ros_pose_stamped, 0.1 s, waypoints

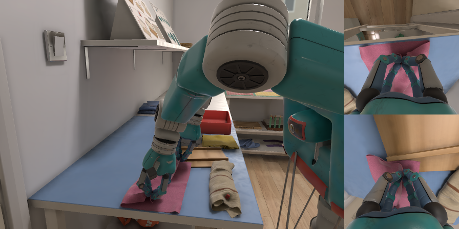R 470 -96 39, 26 0 -97, -65 74 -18, 0, tips 0 -4 123, 8 0 126, 0 8 127, -6 0 125. L 526 114 26, 24 -1 -97, 72 67 17, 3, tips 0 7 119, 8 0 120, 0 -9 120, -8 0 120. Base. Camera 405 646 371, 12 -96 -24, -99 -13 0
right_pose: {position: {x: 0.4705, y: -0.0958, z: 0.0389}, orientation: {x: -0.355, y: 0.926, z: -0.048, w: 0.121}}
right_gripper: {position: 0.0000}
right_thumb: {thumb_x: 0.0000, thumb_y: -0.0042, thumb_z: 0.1235}
right_index: {index_x: 0.0080, index_y: 0.0000, index_z: 0.1260}
right_middle: {middle_x: 0.0000, middle_y: 0.0078, middle_z: 0.1267}
right_ring: {ring_x: -0.0062, ring_y: 0.0000, ring_z: 0.1250}
left_pose: {position: {x: 0.5259, y: 0.1140, z: 0.0263}, orientation: {x: 0.405, y: 0.906, z: 0.045, w: 0.113}}
left_gripper: {position: 0.0035}
left_thumb: {thumb_x: 0.0000, thumb_y: 0.0074, thumb_z: 0.1189}
left_index: {index_x: 0.0079, index_y: 0.0000, index_z: 0.1197}
left_middle: {middle_x: 0.0000, middle_y: -0.0094, middle_z: 0.1197}
left_ring: {ring_x: -0.0084, ring_y: 0.0000, ring_z: 0.1198}
base: {forward: 0.0000, left: 0.0000, turn_left: 0.000}

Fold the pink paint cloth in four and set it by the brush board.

right_pose: {position: {x: 0.4644, y: -0.0961, z: 0.0356}, orientation: {x: -0.355, y: 0.925, z: -0.048, w: 0.124}}
right_thumb: {thumb_x: 0.0000, thumb_y: 0.0198, thumb_z: 0.1062}
right_index: {index_x: -0.0288, index_y: 0.0000, index_z: 0.0944}
right_middle: {middle_x: 0.0000, middle_y: -0.0310, middle_z: 0.0953}
right_ring: {ring_x: 0.0276, ring_y: 0.0000, ring_z: 0.0953}
left_pose: {position: {x: 0.5162, y: 0.1156, z: 0.0260}, orientation: {x: 0.402, y: 0.910, z: 0.039, w: 0.097}}
left_gripper: {position: 0.0000}
left_thumb: {thumb_x: 0.0000, thumb_y: -0.0044, thumb_z: 0.1109}
left_index: {index_x: -0.0148, index_y: 0.0000, index_z: 0.1035}
left_middle: {middle_x: 0.0000, middle_y: 0.0147, middle_z: 0.1025}
left_ring: {ring_x: 0.0135, ring_y: 0.0000, ring_z: 0.1040}
base: {forward: 0.0001, left: 0.0000, turn_left: 0.000}
